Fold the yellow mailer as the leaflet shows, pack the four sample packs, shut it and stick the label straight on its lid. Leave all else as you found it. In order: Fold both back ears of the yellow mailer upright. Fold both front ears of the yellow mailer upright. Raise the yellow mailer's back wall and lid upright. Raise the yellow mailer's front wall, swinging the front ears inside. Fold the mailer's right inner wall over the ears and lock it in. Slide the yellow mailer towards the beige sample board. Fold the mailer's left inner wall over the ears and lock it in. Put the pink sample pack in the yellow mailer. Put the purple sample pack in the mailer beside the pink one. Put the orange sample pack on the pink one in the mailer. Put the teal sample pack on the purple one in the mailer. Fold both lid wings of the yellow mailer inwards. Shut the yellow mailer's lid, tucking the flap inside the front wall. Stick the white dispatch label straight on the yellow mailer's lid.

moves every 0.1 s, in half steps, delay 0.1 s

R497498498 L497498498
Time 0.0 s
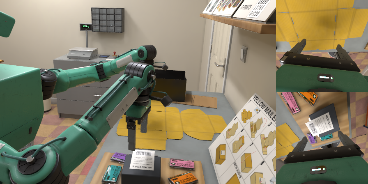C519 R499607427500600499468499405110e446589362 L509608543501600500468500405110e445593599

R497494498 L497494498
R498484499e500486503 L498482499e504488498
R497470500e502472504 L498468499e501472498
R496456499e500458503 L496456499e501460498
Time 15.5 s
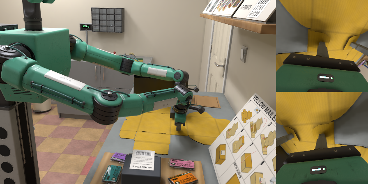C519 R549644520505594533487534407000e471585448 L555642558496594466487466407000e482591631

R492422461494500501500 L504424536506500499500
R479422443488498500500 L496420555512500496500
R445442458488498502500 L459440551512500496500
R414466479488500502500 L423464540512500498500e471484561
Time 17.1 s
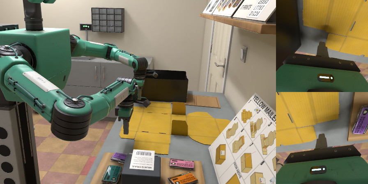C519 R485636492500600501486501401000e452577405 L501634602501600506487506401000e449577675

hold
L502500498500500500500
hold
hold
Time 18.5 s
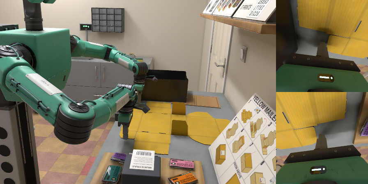C519 R486645496499600500487500401000e453582409 L503643602500600501486501401000e447579676

R498510514 L493506481
R498510516 L496506484
hold
hold
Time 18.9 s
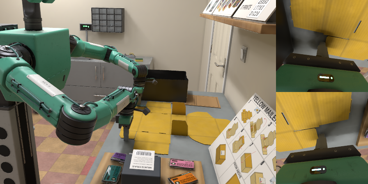C519 R487646497500600499487499401000e455583411 L502645599500600501486501401000e449580674

L497506494
R498508510
R498504510 L497502494
R498498510504500499500e502496500 L497496494
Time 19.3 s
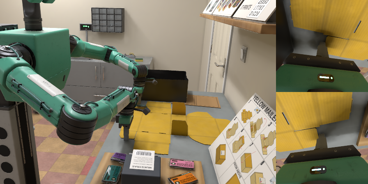C519 R487646497500600498487498401000e455583411 L502645599500600501486501401000e449581674

R497490509506500499500 L497488494494502501500e500490502
R499478506510500498500 L497478494490500500500
R497468507514500498500 L494470489488500500500
R498466510516500498500 L494466485486500502500
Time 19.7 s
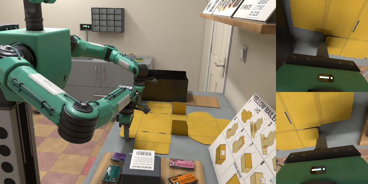C519 R487645498500600502486502401000e455582411 L503643599500600498486498401000e448579675

R498466514516500498500 L495464481484500502500
R500470514514500498500 L497468482486500502500
R497492492502500500500 L499492504500500500500
R493518471488500502500 L502518528514500498500
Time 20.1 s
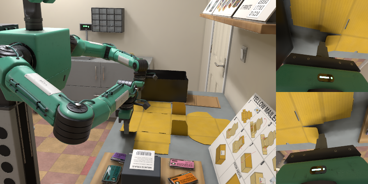C519 R487638500501599511486511402000e453581408 L502636597498599489486489402000e446577677

R494540473482500503500 L502538526518500497500
R496546490486500500500 L499546508514500498500
R499530506492500499500 L497532492508500499500
R500506516498500500500 L496510486
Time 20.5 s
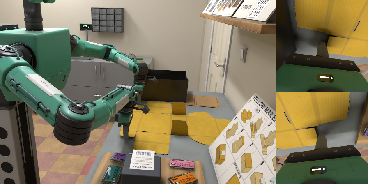C519 R486645496500600501486501401000e453583409 L503643601500600499486499401000e447579676

R500486516506500499500 L496502488
R500472510512500498500
R502460510520500497500e488488477
R501454520526498496500
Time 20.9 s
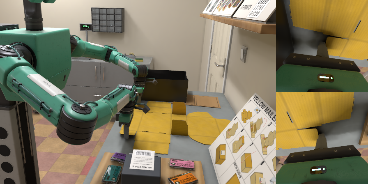C519 R487644499501600504486504401000e454583410 L503645600500600500486500401000e448580675

R504460542526500496500
R506474568524500496500
R508488590524500496500
R511498595524500496500
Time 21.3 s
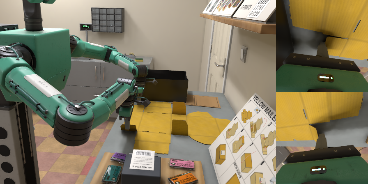C519 R488636508503598522487522403000e453583409 L502645600500600500486501401000e448580675

R511512587518500497500e524528553
R509532571510500498500e522526553 L497502494
R506546550
R502552528 L497502492
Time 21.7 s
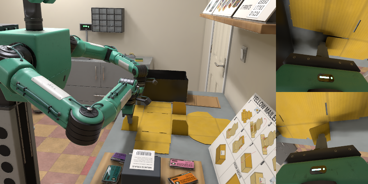C519 R491639527505594533487534407000e459589420 L502645600500600500486500401000e448580675

R500536510 L496500490
L496496490
L496484488492500501500
L496472486486500502500
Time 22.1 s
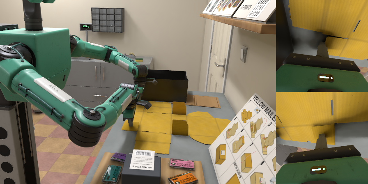C519 R491644530505594534487534407000e459592423 L502644599500600501486501401000e449580674

L495460481478500503500
L493454471474502504500
L492460449472500504500
L488472425474500504500e517504489
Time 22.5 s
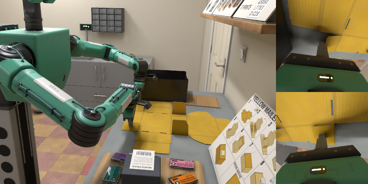C519 R491644530505594534487534407000e459592423 L502637596498599487486487402000e446578677

L485488403474500504500
L486494399476500504500
L486512411484500502500
L488530425490500500500
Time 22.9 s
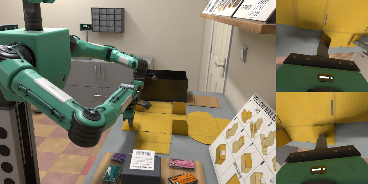C519 R491644530505594534487535407000e459592423 L499634579496595470487470406000e451581673

L490546449
L494552473
L496536488
hold
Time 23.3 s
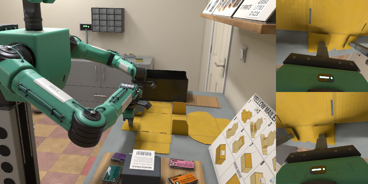C519 R491644530505594534487534407000e459592424 L498642567496594466487466407000e455588667

hold
R495480495 L498482502
R493448483498500502500 L500448514502500502500
R492424461494500501500 L506424538506500499500
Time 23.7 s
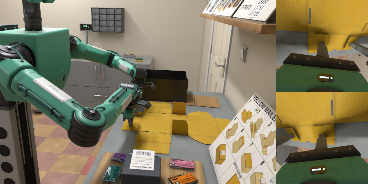C519 R491642530505594534487534407000e459590422 L498640568495594466487466407000e455586668

R489426445490500500500 L506424552510504498510
R498454472493500497500 L517438534511514494506
R509482509497500492500e514482512 L534452509511526492509e533480481
R519496529498500490500 L546462495509532491500
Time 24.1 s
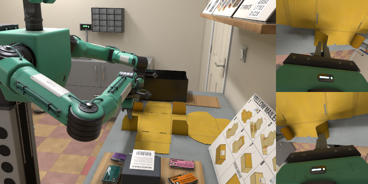C519 R490630522506595529487530405000e459584418 L500627576496596472482472406002e454581671

R521498531500502490500 L545468493507534491507
R515500530500502490500 L541478492507534493500
R512502528500502490500 L540488494505534493510
R515504530500502490500 L542496494505534493500
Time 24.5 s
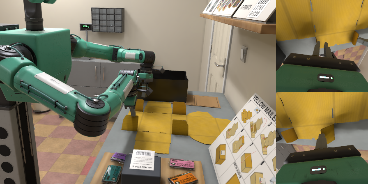C519 R495630529513595529488530405000e463583424 L510620575496598478458479412015e463579664

R517506530500502490500 L544500495505536495509
R517506530500502490500 L544502495505536495500
R516508528498502490500 L544502495505534493509
R514508528498500490500 L542502494505534493500
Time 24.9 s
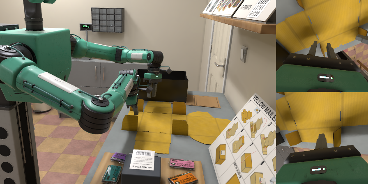C519 R499631536520594528489531406000e465584430 L520620574494598483436483425034e469579658

R514508528501500492500 L542500496505534495510
R514510528501502492500 L544500495505534495500
R516510526500502490500e511500529 L543500493503534495509
R514508528500502490500 L544500495503534493500
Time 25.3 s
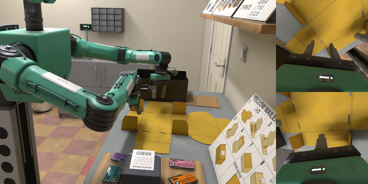C519 R502633542526593528490531405000e468586436 L529621573494599488418488444053e474578652

R514506528498502490500 L544500495505534493510e525488468
R514508528499502492500 L542500496505534495500
R516508528500500490500 L544500495505534495509
R514510528500500490500 L543502493505536493500
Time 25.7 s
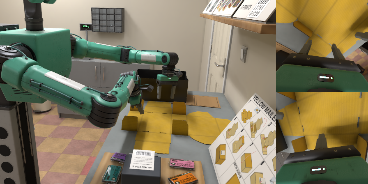C519 R506635549532591527491531405000e470586443 L539621572495600492406493467072e479576645

R514508528500502490500 L543500493505536493510
R514508528498502490500 L544498495505534493500
R516508528498502490500 L544500495505534495509
R516508528501502492500 L544500495503534495500
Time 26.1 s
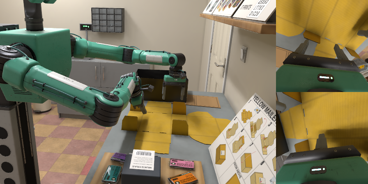C519 R510638555539588526493531405000e471587449 L549622571497600497400497492091e484575638

R514506526501500492500 L542500494503532495500
R506504515 L524498496503520495500
hold
L498496498
